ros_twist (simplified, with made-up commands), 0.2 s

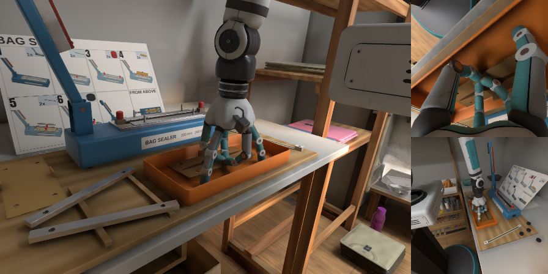R 389 130 27, 0 0 -100, 100 5 0, 2, tips 0 -8 132, 89 -29 145, 6 7 133, -6 7 134, -90 -30 145. Base. Camera 34 494 264, 72 -61 -33, -63 -78 6

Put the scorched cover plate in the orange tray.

twist: {linear: {x: 0.000, y: 0.000, z: 0.000}, angular: {x: 0.00, y: 0.00, z: 0.00}}
gripper: {position: 0.003}
thumb: {thumb_x: 0.000, thumb_y: -0.010, thumb_z: 0.000}
index: {index_x: 0.000, index_y: 0.000, index_z: 0.000}
middle: {middle_x: 0.000, middle_y: 0.010, middle_z: 0.000}
ring: {ring_x: 0.000, ring_y: 0.010, ring_z: 0.000}
little: {little_x: 0.000, little_y: 0.000, little_z: 0.000}
cmd_vel: {linear: {x: 0.000, y: 0.000}, angular: {z: 0.00}}
